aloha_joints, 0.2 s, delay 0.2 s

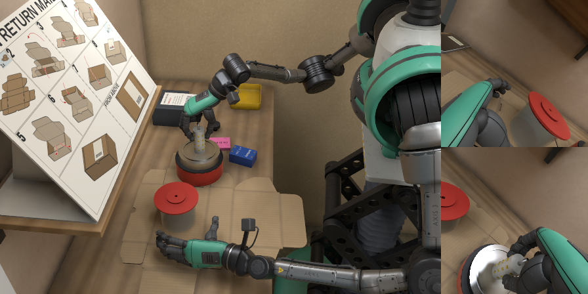R joints 36 18 -43 105 18 -83 31, 500 -17 135, 0 1 -100, 96 29 0, 26, tips 15 23 125, 24 64 126, 6 64 126, -10 40 66, -22 39 59. L joints -20 32 -4 100 -22 10 129, 461 244 55, 57 -79 -24, -82 -58 -3, 96, tips 15 25 116, 21 -118 117, 4 -119 118, -13 -118 115, -28 -112 97. Torso joints 319. Base. Camera 239 883 839, 17 -76 -62, -98 -22 0
[-0.340, 0.554, -0.068, 1.739, -0.391, 0.179, 2.256, 1.00, 0.015, 0.025, 0.116, 0.021, -0.118, 0.117, 0.004, -0.119, 0.118, -0.013, -0.118, 0.115, -0.028, -0.112, 0.097, 0.624, 0.312, -0.754, 1.835, 0.313, -1.448, 0.548, 0.27, 0.015, 0.023, 0.125, 0.024, 0.064, 0.126, 0.006, 0.064, 0.126, -0.010, 0.040, 0.066, -0.022, 0.039, 0.059, 0.319, 0.000, 0.000, 0.000]

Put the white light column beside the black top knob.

[-0.318, 1.181, -0.244, 2.115, -0.208, -0.306, 2.321, 1.00, 0.015, 0.025, 0.115, 0.021, -0.118, 0.116, 0.004, -0.119, 0.117, -0.013, -0.120, 0.114, -0.028, -0.116, 0.093, 0.627, 0.311, -0.752, 1.839, 0.317, -1.455, 0.547, 0.10, 0.016, 0.033, 0.122, 0.023, 0.058, 0.124, 0.006, 0.061, 0.124, -0.010, 0.040, 0.062, -0.021, 0.039, 0.056, 0.319, 0.000, 0.000, 0.000]
